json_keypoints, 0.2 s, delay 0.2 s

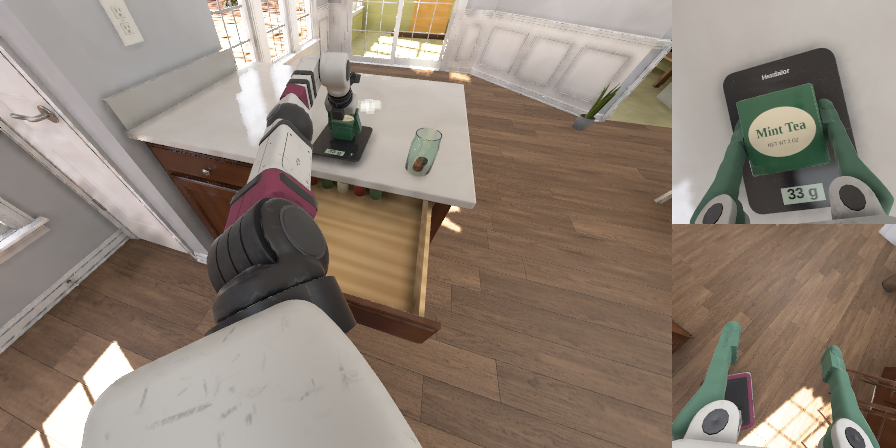R 300 -298 1187, 63 -26 -73, -34 -94 5, 100. L 442 702 968, 33 34 -88, 71 -70 0, 79. Camera 85 69 1333, 29 57 -77, 89 -46 0
{"right": {"points": [223.9, -266.7, 1274.8, 319.7, -241.6, 1184.3, 279.3, -354.5, 1189.8]}, "left": {"points": [402.8, 662.2, 1074.2, 477.4, 667.8, 968.1, 407.1, 737.1, 968.3]}}

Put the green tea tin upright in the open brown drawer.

{"right": {"points": [223.7, -267.1, 1274.8, 319.5, -241.9, 1184.3, 279.1, -354.8, 1189.8]}, "left": {"points": [398.6, 617.1, 1114.5, 469.2, 630.2, 1008.5, 401.9, 689.2, 1008.7]}}
